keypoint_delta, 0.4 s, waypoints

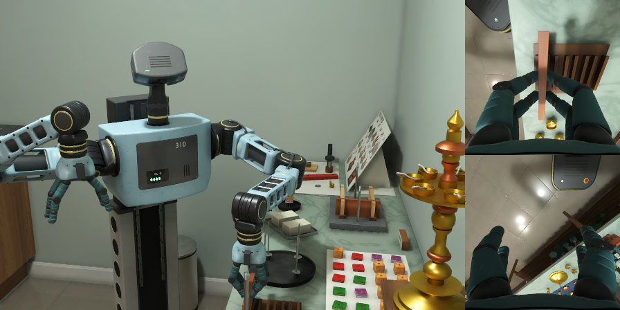R -361 481 1156, 0 100 0, 85 0 53, 112, tips 19 -66 131, 19 66 131, -19 66 131, -19 -66 131. L 41 704 1175, 0 100 0, 99 0 -15, 5, tips 19 11 129, 19 -10 130, -19 -11 130, -19 10 130. Base. Camera 776, 0 29 96, 100 0 0

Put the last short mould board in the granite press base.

R500500500 L512430503496500502506500498t500476486i500537472m500537472r500462472 B500500500
